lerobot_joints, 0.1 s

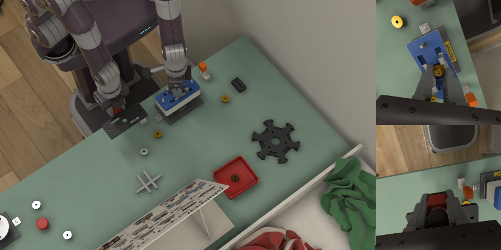R joints -11 5 31 128 0 16 9, 297 -144 131, 0 0 -100, -2 100 0, 31. L joints -25 10 41 106 0 22 81, 342 55 107, 1 0 -100, -83 56 -1, 23. Torso joints 676. Base. Camera 1168 -433 1833, -37 23 -90, 58 81 -3
{"right_j1.pos": -10.8, "right_j2.pos": 4.8, "right_j3.pos": 31.1, "right_j4.pos": 128.5, "right_j5.pos": 0.2, "right_j6.pos": 15.8, "right_j7.pos": 9.4, "right_grip.pos": 33, "left_j1.pos": -25.4, "left_j2.pos": 10.2, "left_j3.pos": 41.2, "left_j4.pos": 106.3, "left_j5.pos": -0.2, "left_j6.pos": 21.7, "left_j7.pos": 81.4, "left_grip.pos": 24, "t1.pos": 676.4, "forward.pos": 0.0, "left.pos": 0.0, "turn_left.pos": 0.0}

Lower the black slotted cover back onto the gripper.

{"right_j1.pos": -10.9, "right_j2.pos": 4.7, "right_j3.pos": 31.1, "right_j4.pos": 128.5, "right_j5.pos": 0.2, "right_j6.pos": 15.8, "right_j7.pos": 9.6, "right_grip.pos": 0, "left_j1.pos": -24.9, "left_j2.pos": 7.4, "left_j3.pos": 39.1, "left_j4.pos": 107.5, "left_j5.pos": -0.1, "left_j6.pos": 25.5, "left_j7.pos": 82.3, "left_grip.pos": 24, "t1.pos": 676.5, "forward.pos": 0.0, "left.pos": 0.0, "turn_left.pos": 0.0}
